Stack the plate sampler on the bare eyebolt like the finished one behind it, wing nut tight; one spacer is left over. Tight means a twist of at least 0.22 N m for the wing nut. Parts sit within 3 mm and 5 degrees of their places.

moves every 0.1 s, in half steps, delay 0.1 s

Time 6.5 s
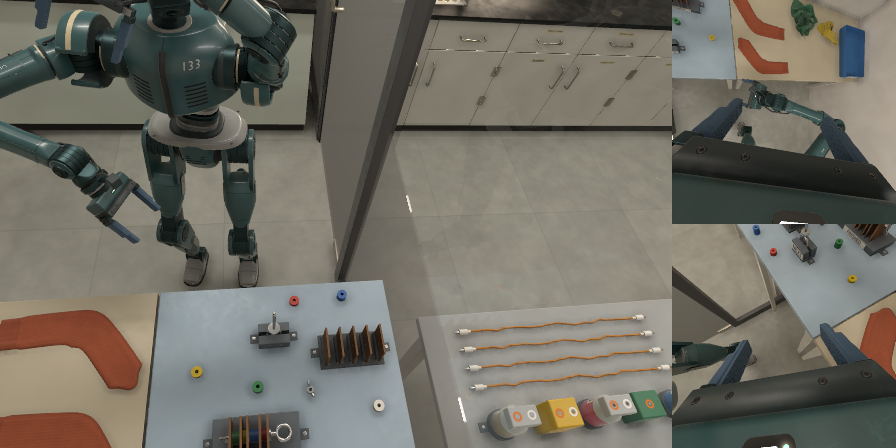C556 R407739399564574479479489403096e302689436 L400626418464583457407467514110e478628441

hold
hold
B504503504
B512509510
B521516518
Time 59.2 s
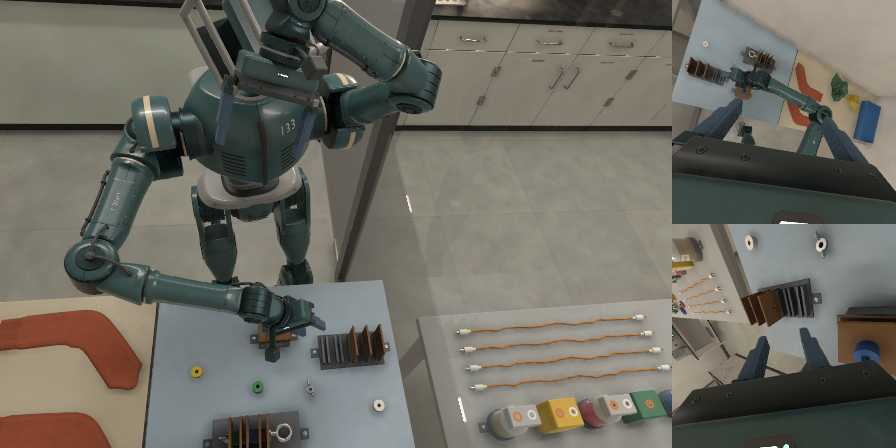C556 R515749342559581508419559498047e410691345 L481626368481583447408467481110e547628417

R567540500556582513540
R570558505556582513500
R571564506555584512500
R568566509553582511500
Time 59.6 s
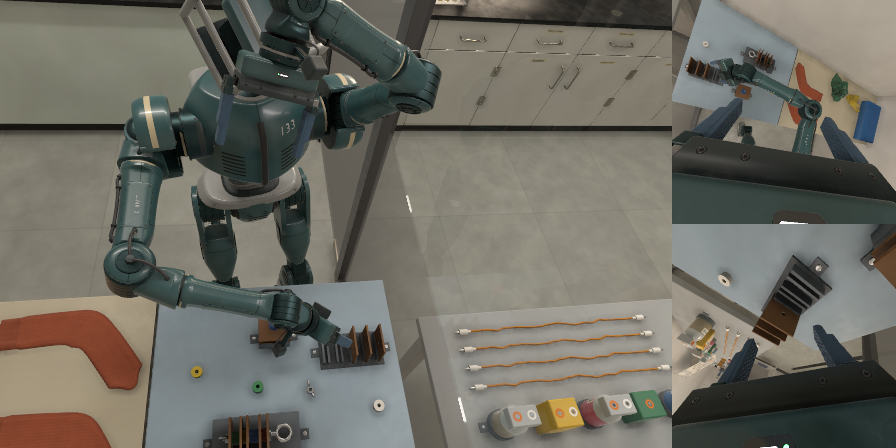C556 R529757342556582508435538565083e426693346 L481626368481583447408467481110e547628417

R558558505547574510500
R541544504537560509500
R521526503522536505500
R509512503511518502500
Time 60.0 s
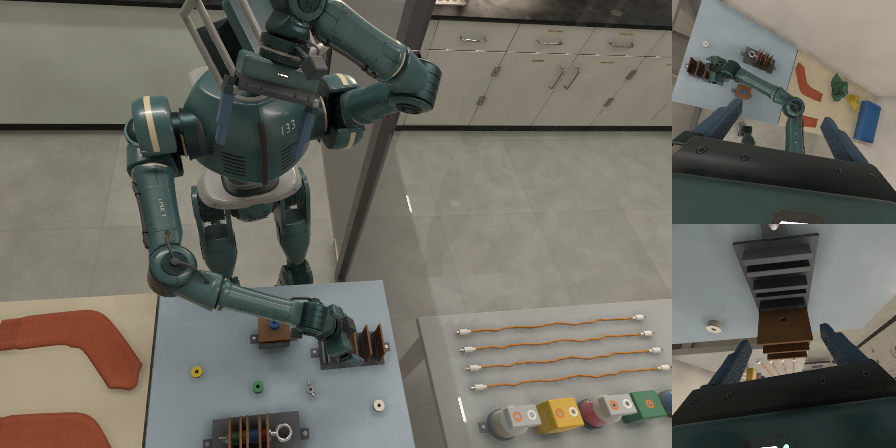C556 R541769344554584508478505597096e441700351 L481626368481583447408467481110e547628417

R503504501
hold
hold
hold
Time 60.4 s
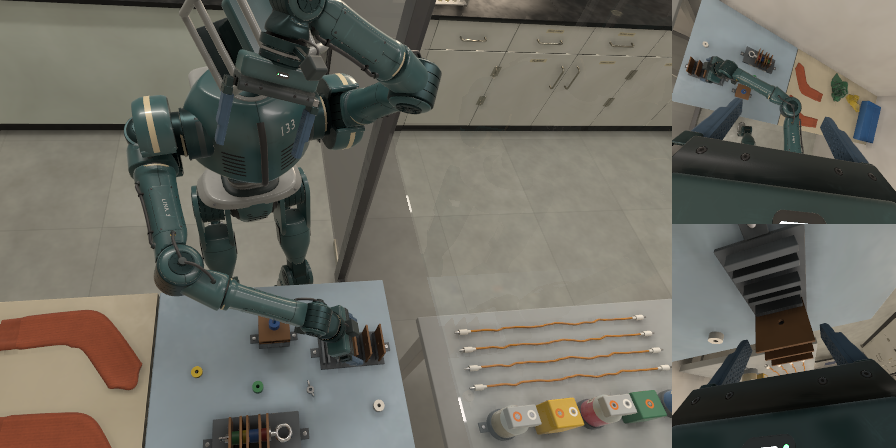C556 R543771344554584507486500599096e443701351 L481626368481583447408467481110e547628417

R500506500500500500494
R500516500500500500491
R500530500
R500540500500500500497
R500536500
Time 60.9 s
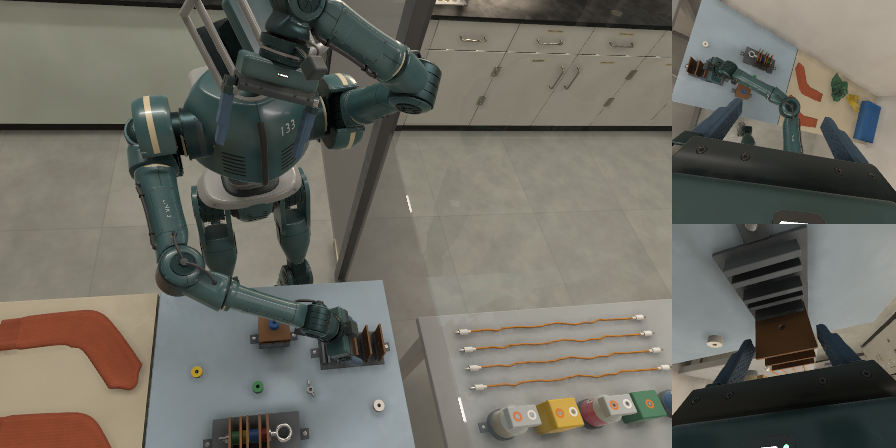C556 R543774344554584507486500599087e443703352 L481626368481583447408467481110e547628417

R500522500
hold
R500502500
R500500500500500500460
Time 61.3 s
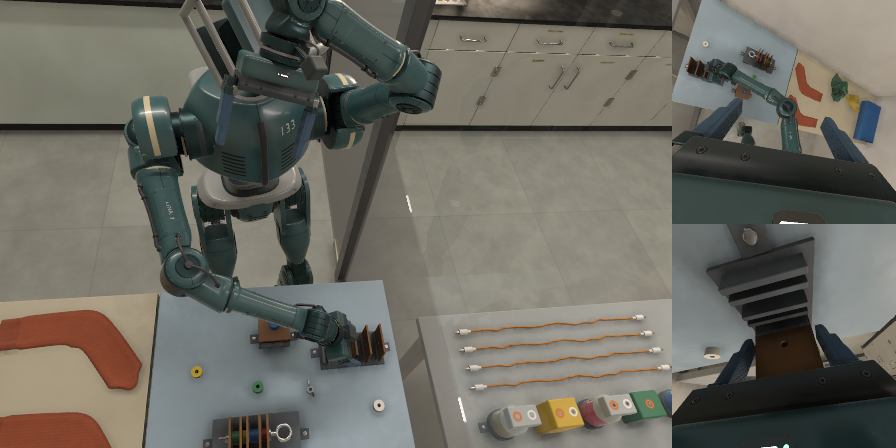C556 R543779344554584508486500599084e444706353 L481626368481583447408467481110e547628417

R500500500500500500460
R500500500500500500460
R500500500500500500490
R500500500500500500490
R500500500500500500490
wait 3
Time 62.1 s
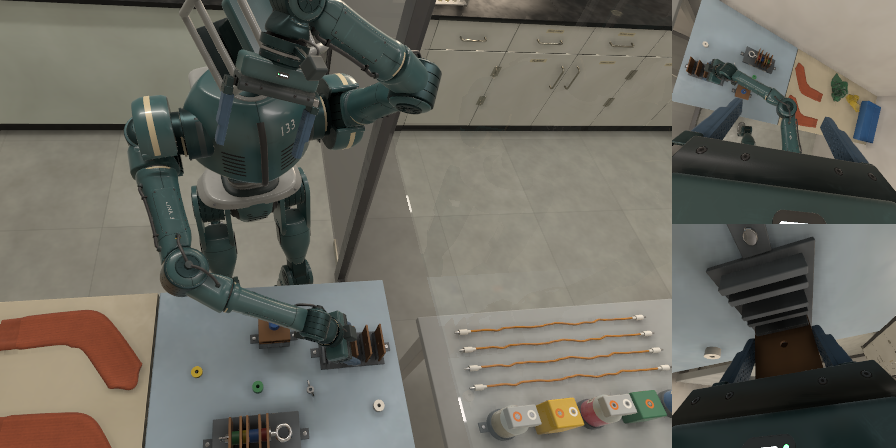C556 R543779344554584507486500599076e444706353 L481626368481583447408467481110e547628417

hold
R500490500
R500480500
R500466500
R499460498499498498500
R496466498491486497500
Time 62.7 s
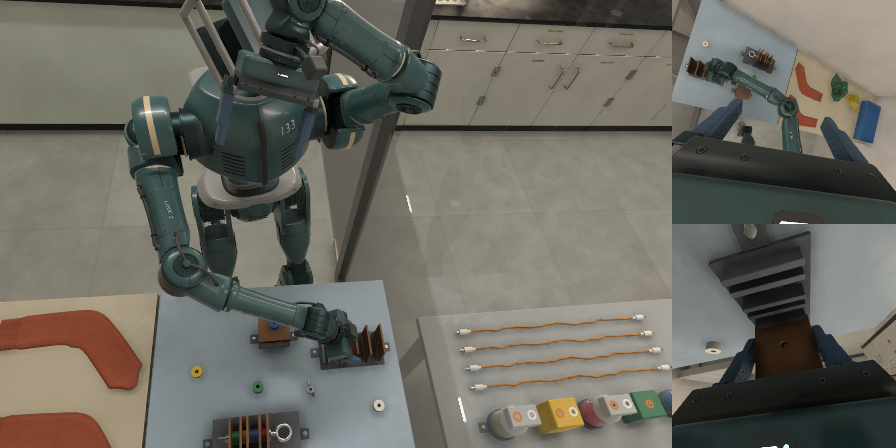C556 R543775344554584507486500599076e444704352 L481626368481583447408467481110e547628417

R491476497481472493500
R478472495467452490500
R465462494457436485500
R455450493449428483500
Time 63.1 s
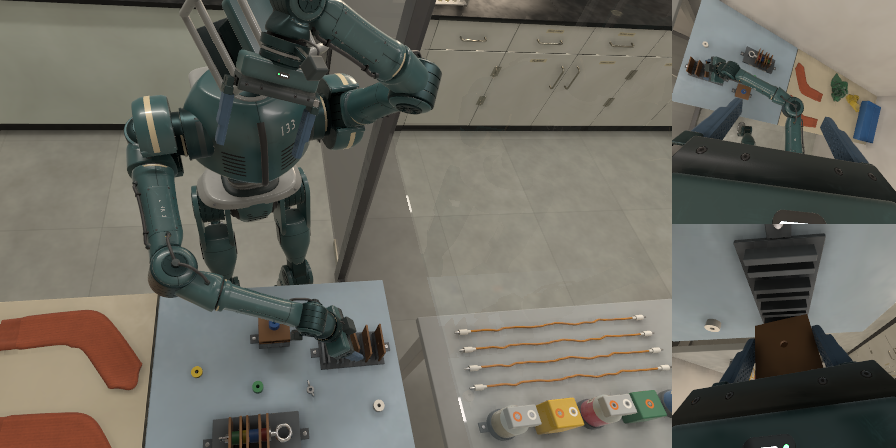C556 R540769343556583507467515593076e439701350 L481626368481583447408467481110e547628417

R451446494447426484500
R451442494444428484500
R448444498444428484500
R450444499442430485500
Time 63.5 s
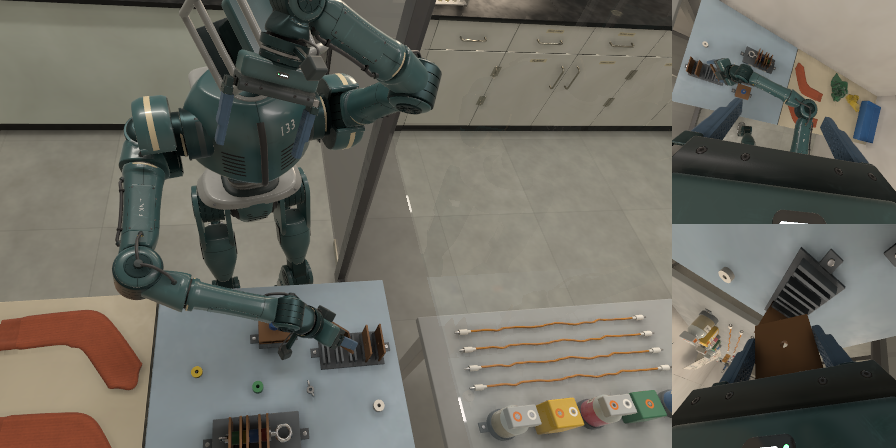C556 R530758342562579507430550551076e424696346 L481626368481583447408467481110e547628417

R448444501440430484500
R447444503440430484500
R447446506438430485500e431476504
R447454511437434484500
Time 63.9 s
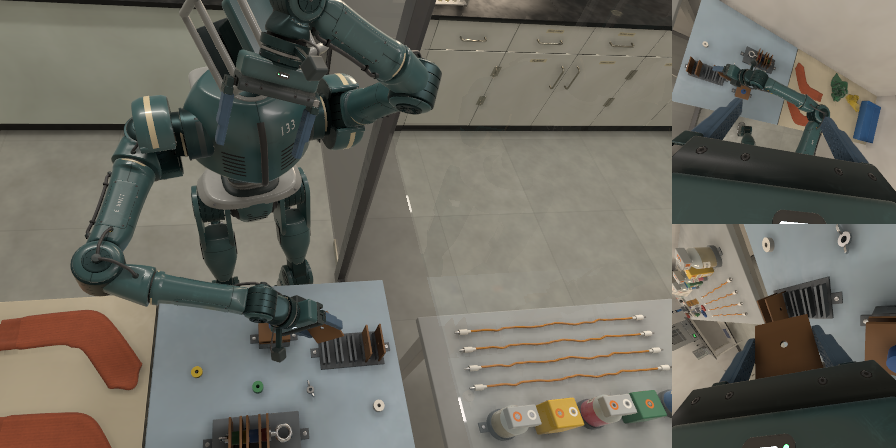C556 R519745342567574506427567486076e408692345 L481626368481583447408467481110e547628417

R447464513437436484500
R445482514435436485500
R443502515434436486500
R444516517432438484500
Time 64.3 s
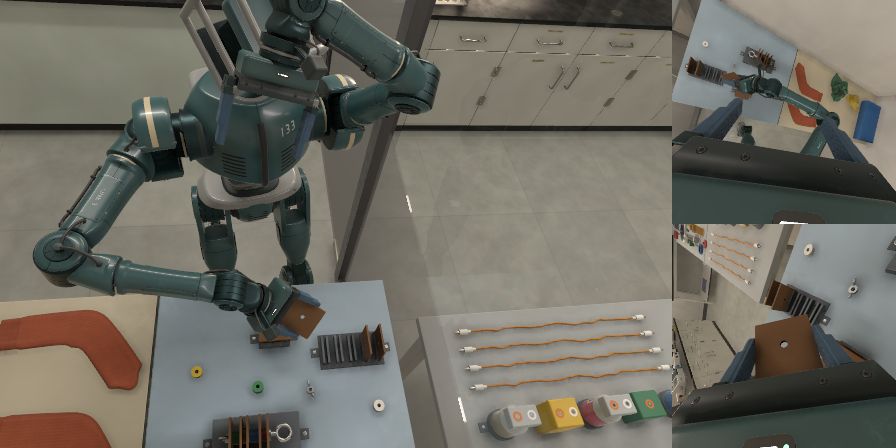C556 R507738345572569505455552427076e393690348 L481626368481583447408467481110e546628417

R444522517431438485500e436516527
R453524516435444488500e447512525
R463520512443452489500e459510522
R478516510461468492500e474508515
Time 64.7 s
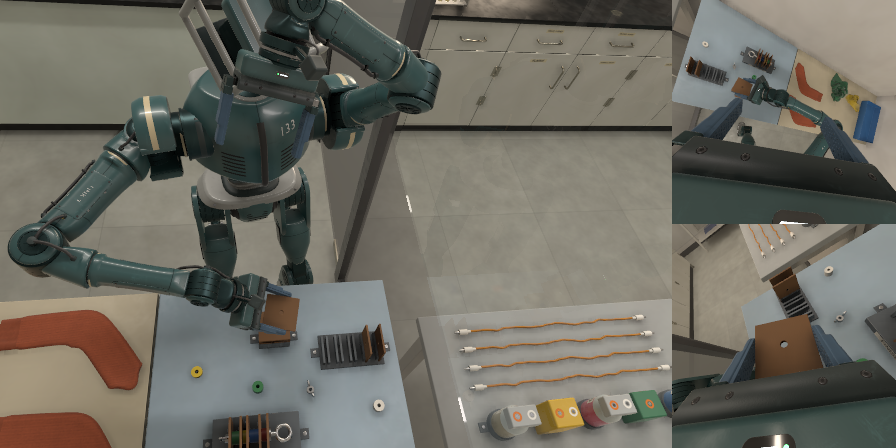C556 R496741348576564505498510400076e380693353 L481626368481583447408467481110e547628417

R489508505478482495500
hold
hold
hold
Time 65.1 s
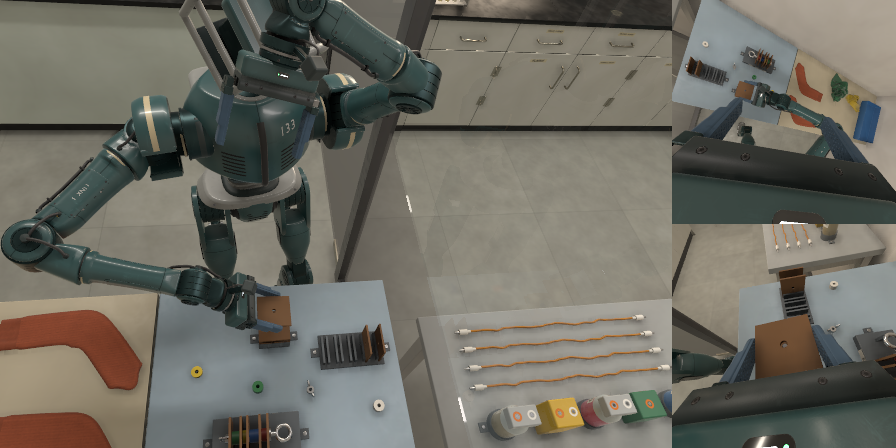C556 R493744350578562505514490402076e377694356 L481626368481583447408467481110e547628417

R502506499
R502512499
R501518502
R501524502
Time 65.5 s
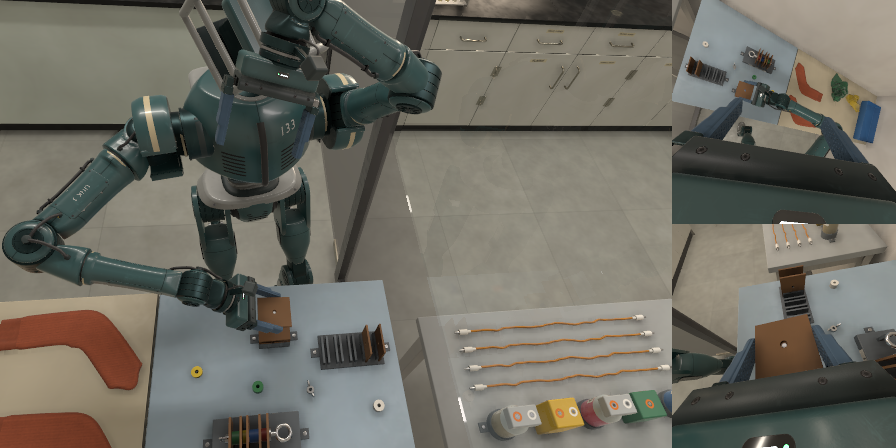C556 R493745349578563505514490402076e377695355 L481626368481583447408467481110e547628417

R501532502502500499500
R500540500505500497500
R500542500509500492500
R499542498514500489500
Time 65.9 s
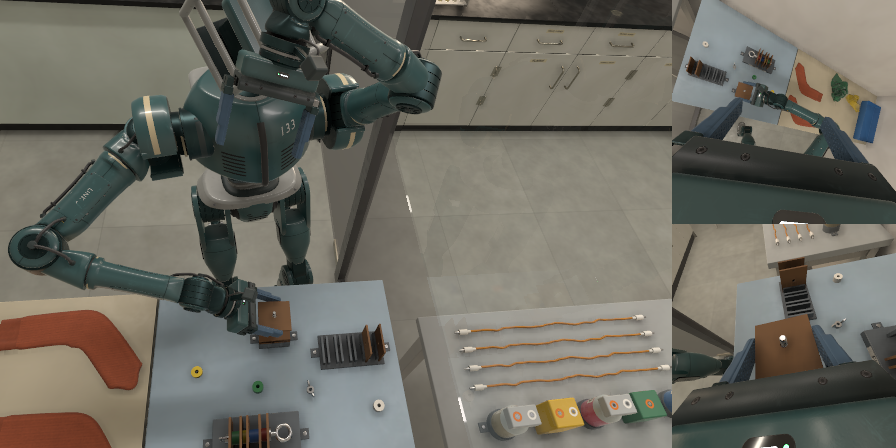C556 R493753350579561506514492401076e378698356 L481626368481583447408467481110e547628417

R499534498512500490500
R499526498509500492500
R500514500507500496500
hold
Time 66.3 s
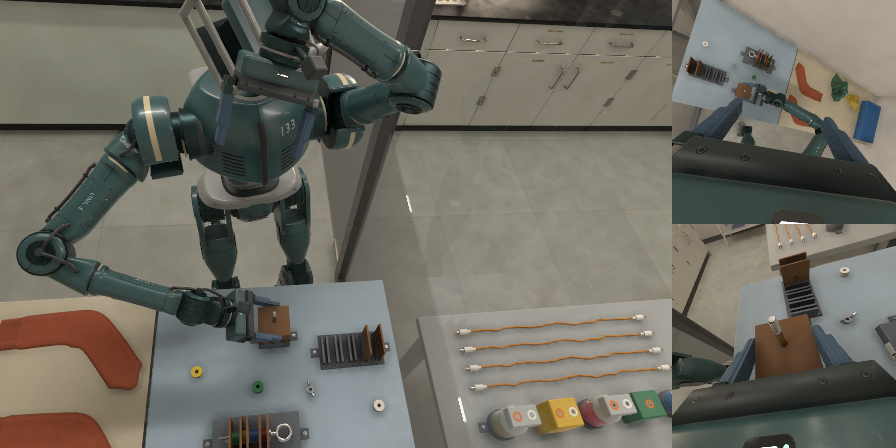C556 R493759350583555511514499401076e377706358 L481626368481583447408467481110e547628417

R500500500500500500500
hold
R500500500500500500517
hold
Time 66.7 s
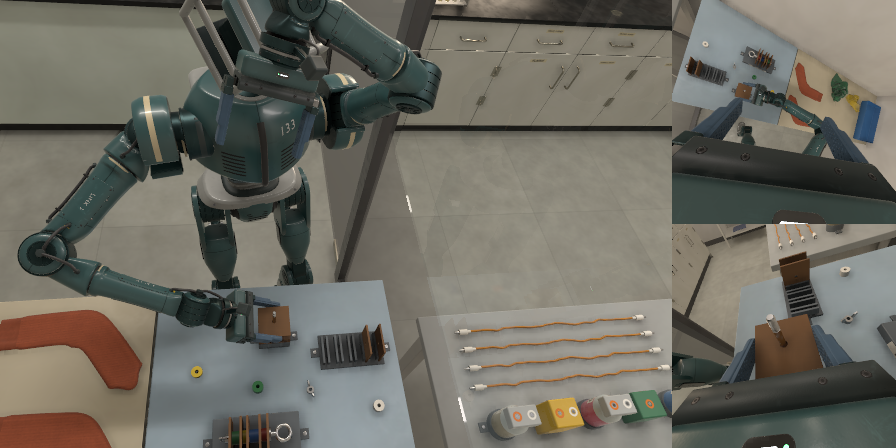C556 R493760350583554512514500401076e377707358 L481626368481583447408467481110e547628417

hold
hold
R500498500
R500488500
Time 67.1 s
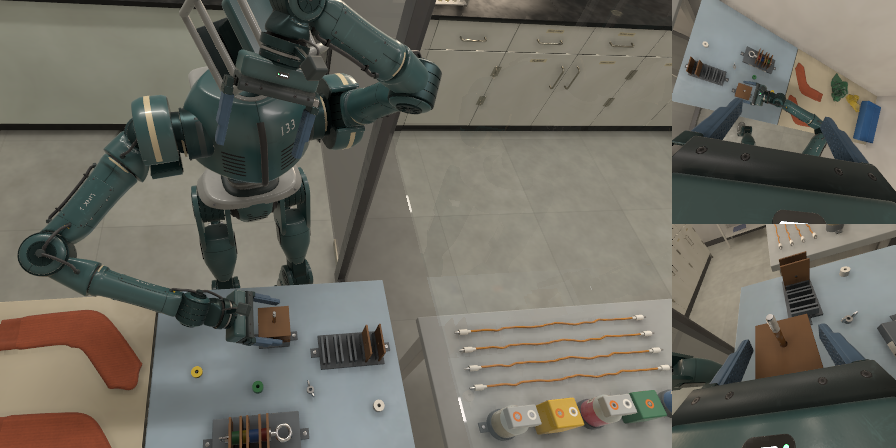C556 R493760350583554512514500401093e377707358 L481626368481583447408467481110e547628417

R499472498
R493452497
R483442492498502501500e476460504
R454468480499510503500
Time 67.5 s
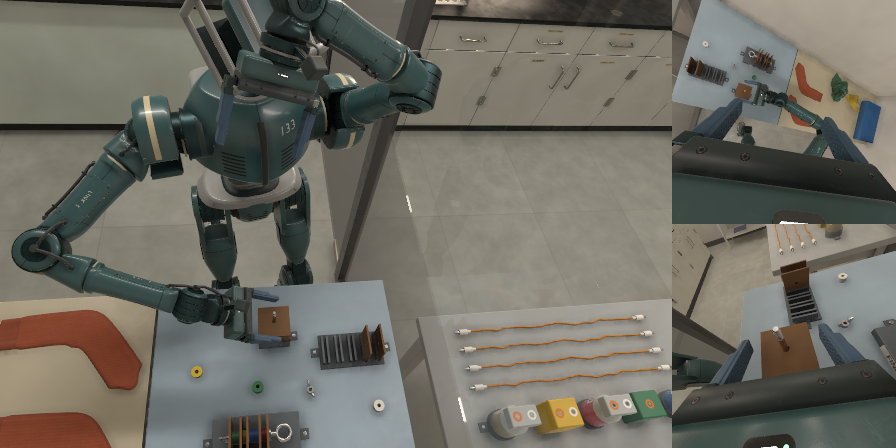C556 R492752349583554511514500401093e376704358 L481626368481583447408467481110e547628417

R426508467500522507500
R404542460502536513500
R395554456502546518462
R394560454503552519500
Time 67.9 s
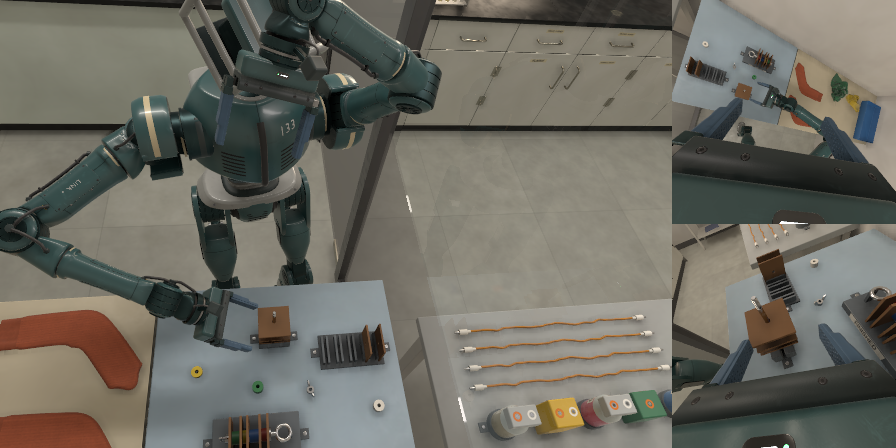C556 R475755342580560495494500400093e365698364 L481626368481583447408467481110e547628417

R397562455505556518500e455512551
R398568454506558520500
R407572446508558519500
R422568443508552516500
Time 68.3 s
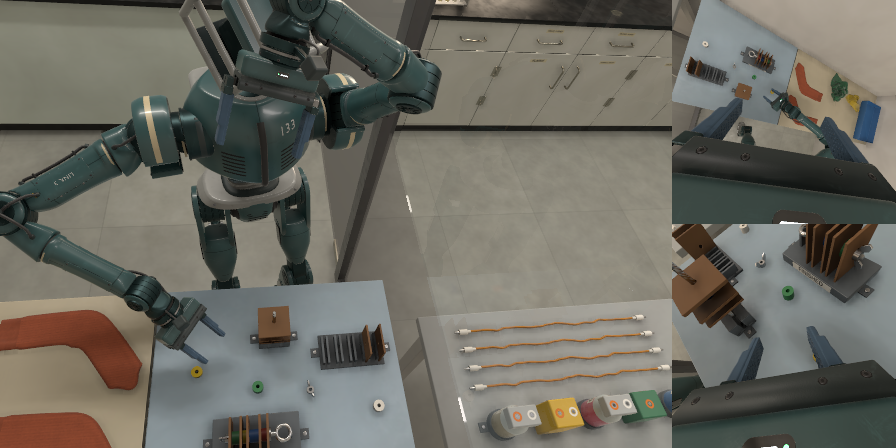C556 R453769332563571468455500411058e355699375 L481626368481583447408467481110e547628417

R451548458508536512500
R479524478504520507500
R496508493
hold
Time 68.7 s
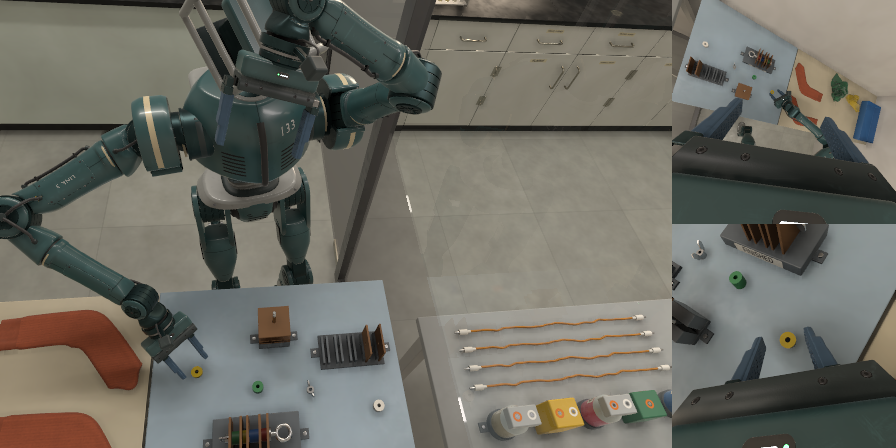C556 R444777325549577459435500424055e355703376 L481626368481583447408467481110e547628417

hold
R503508498500500500490
R506516494500500500486
R507528493
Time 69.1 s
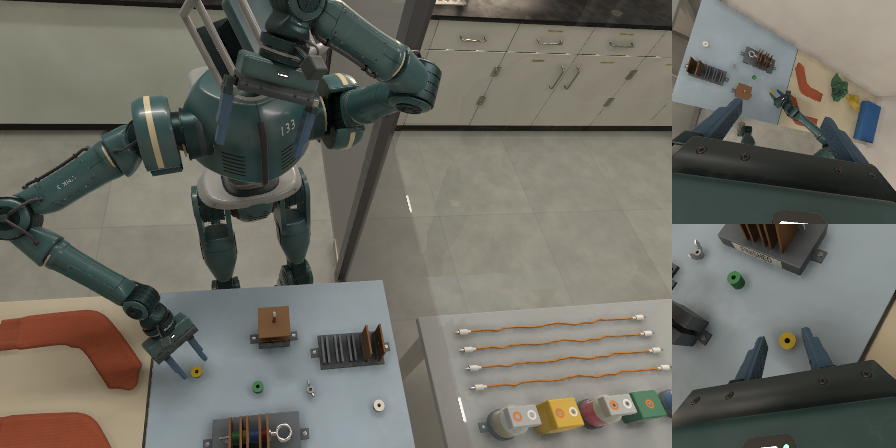C556 R445779325549577459435500424044e356703375 L481626368481583447408467481110e547628417

R507536493500500500497
R507532496
R502522496
hold
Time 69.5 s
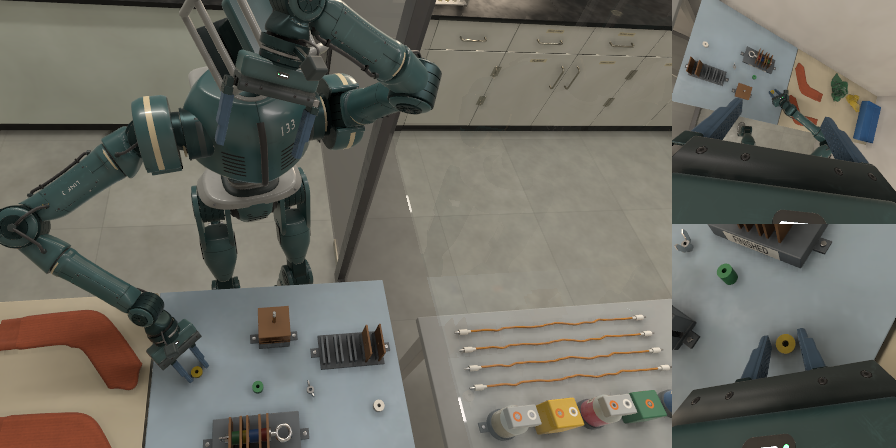C556 R446785323549577459435500424038e358707373 L481626368481583447408467481110e547628417

hold
hold
R500500500500500500463
hold
hold
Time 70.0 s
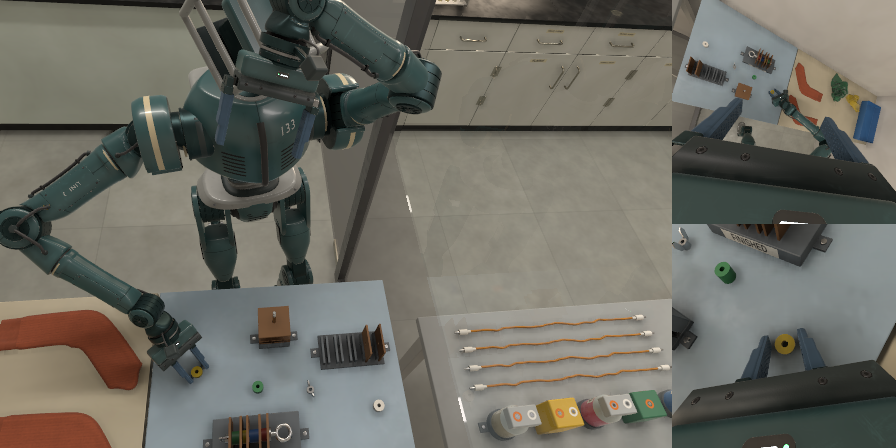C556 R446786323549577459435500424034e359708373 L481626368481583447408467481110e547628417

hold
hold
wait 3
R500490500
R501480502500498500500
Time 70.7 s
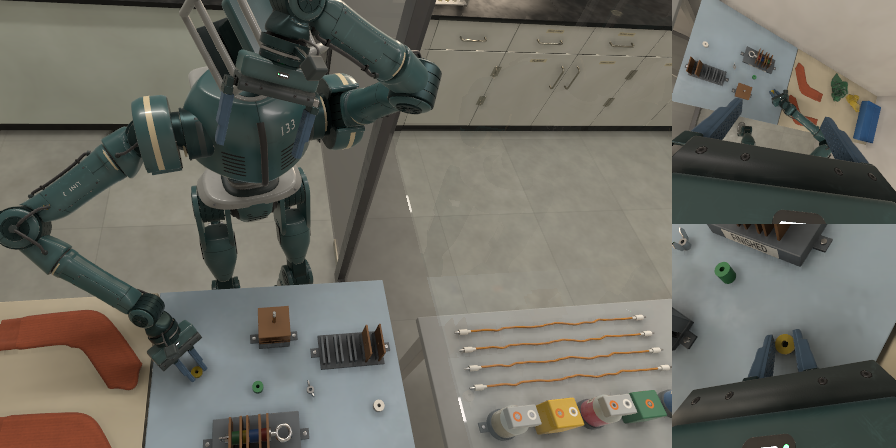C556 R446785323549577459435500424026e359708373 L481626368481583447408467481110e547628417

R510468505500492500500
R525458510498482501500e502476489
R552448526497458502500e511466476
R575438542495434503500
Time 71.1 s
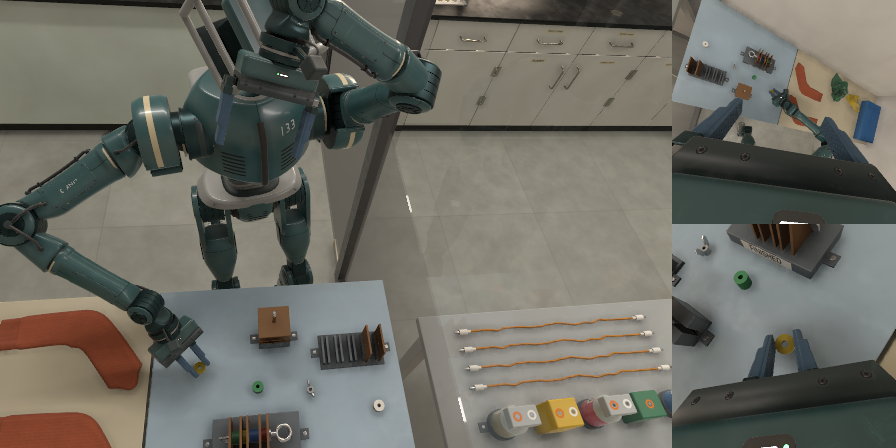C556 R452776326554577466448498414026e359703371 L481626368481583447408467481110e547628417

R585428557494422502500
R585420564493420500500
R584412570494430499500
R578408569497448499500
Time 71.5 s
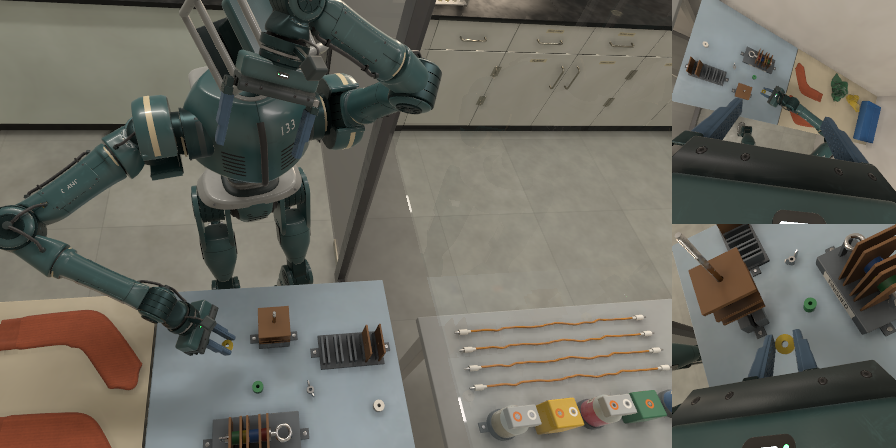C556 R467762337564576492495494400026e364697365 L481626368481583447408467481110e547628417

R573408557497470499500e544472464
R569414543500488500500e546470465
R548438526e534474475
R525466512500500500500
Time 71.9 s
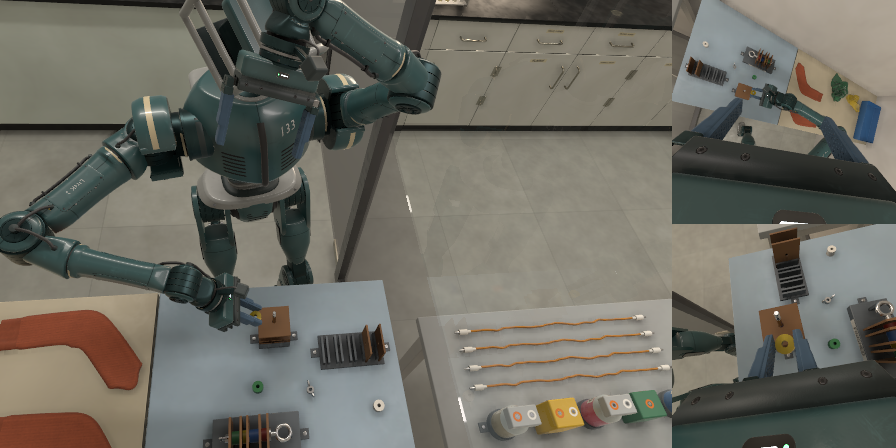C556 R483743348564577503514493401026e373692358 L481626368481583447408467481110e547628417

R509486503
R503496501
hold
hold
R514500503
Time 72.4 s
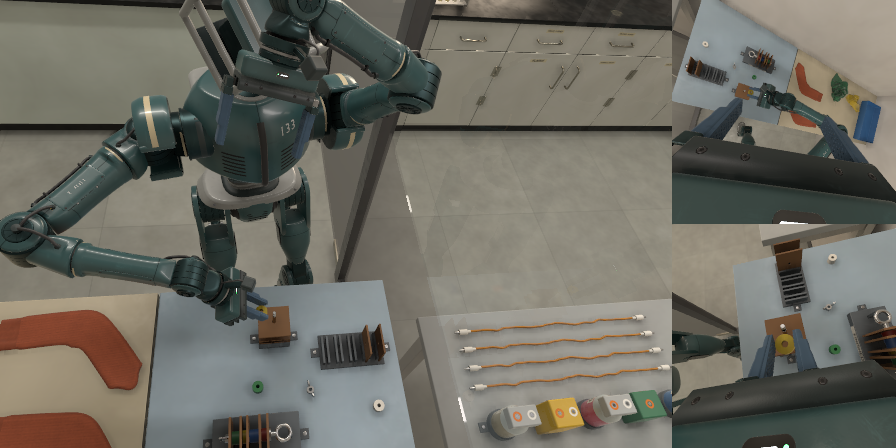C556 R485741349564577503514493401026e375689356 L481626368481583447408467481110e547628417

R528502503
R535502503
R531502504
R518504502
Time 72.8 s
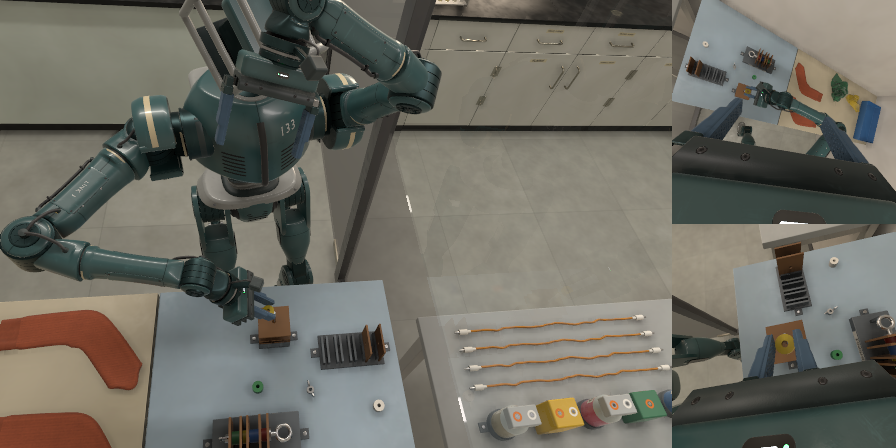C556 R489741349564577503514493401026e380690353 L481626368481583447408467481110e547628417

R507510500
R501516502
R499522503
R499530503502500499500
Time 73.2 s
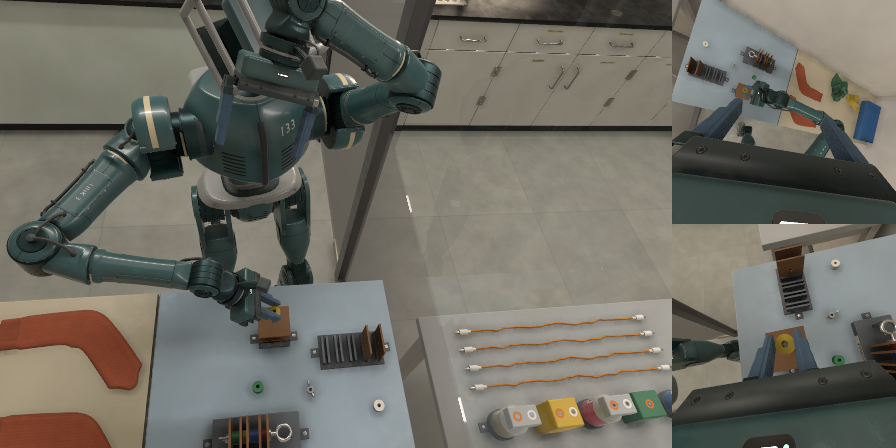C556 R492743350564577503514493401026e382691352 L481626368481583447408467481110e547628417

R498538501503500501500
R500542500506500501500
R500540500508500502500
R500534500510500501500
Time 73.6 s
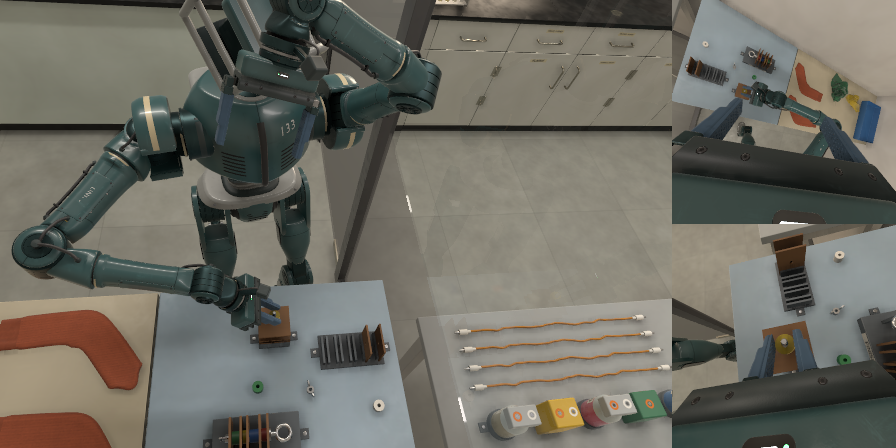C556 R492750350564577505514495401026e383695352 L481626368481583447408467481110e547628417

R499526498507500500500
R499514498
hold
hold
